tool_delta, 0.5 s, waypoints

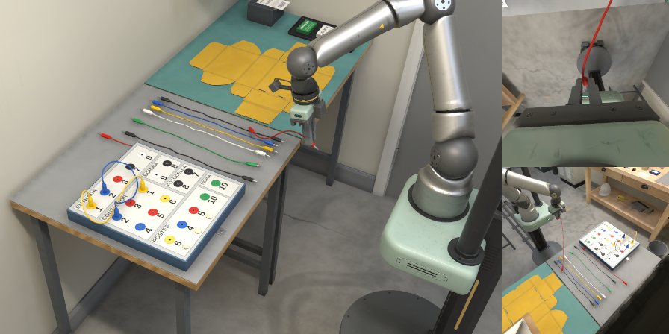R 214 1059 1304, 19 98 -8, 43 -1 90, 11. Camera 1284, 4 67 74, 100 -6 0

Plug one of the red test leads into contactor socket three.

R510438477501521498489
